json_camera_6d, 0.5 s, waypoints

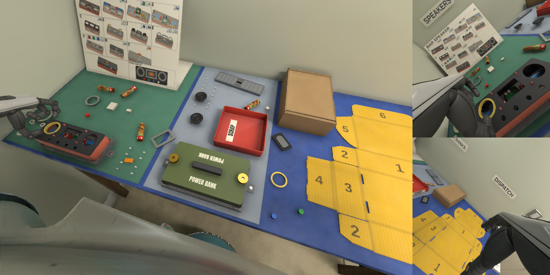R 500 84 133, 0 55 84, 31 -80 52, 96, tips 15 -12 123, 21 106 124, 4 106 125. L -468 -36 512, 6 55 83, -29 80 -52, 31, tips 16 -15 108, 17 -78 108, 6 -44 66. Base. Head 18 57. Camera 470, 0 -54 -84
{"right": {"position": [0.500, 0.084, 0.133], "rotation": [-0.950, -0.262, 0.168, 0.312, -0.796, 0.519], "gripper": 0.096, "thumb": [0.015, -0.012, 0.123], "index": [0.021, 0.106, 0.124], "middle": [0.004, 0.106, 0.125]}, "left": {"position": [-0.468, -0.036, 0.512], "rotation": [0.953, 0.212, -0.215, -0.295, 0.805, -0.515], "gripper": 0.031, "thumb": [0.016, -0.015, 0.108], "index": [0.017, -0.078, 0.108], "middle": [0.006, -0.044, 0.066]}, "base": [0.000, 0.000, 0.000], "head": [0.315, 0.994]}

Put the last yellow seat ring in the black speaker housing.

{"right": {"position": [0.500, 0.084, 0.133], "rotation": [-0.950, -0.262, 0.168, 0.312, -0.796, 0.519], "gripper": 0.096, "thumb": [0.015, -0.012, 0.123], "index": [0.021, 0.106, 0.124], "middle": [0.004, 0.106, 0.125]}, "left": {"position": [-0.468, -0.040, 0.505], "rotation": [0.954, 0.210, -0.215, -0.294, 0.803, -0.518], "gripper": 0.030, "thumb": [0.016, -0.015, 0.107], "index": [0.017, -0.078, 0.108], "middle": [0.006, -0.044, 0.074]}, "base": [0.000, 0.000, 0.000], "head": [0.315, 0.994]}
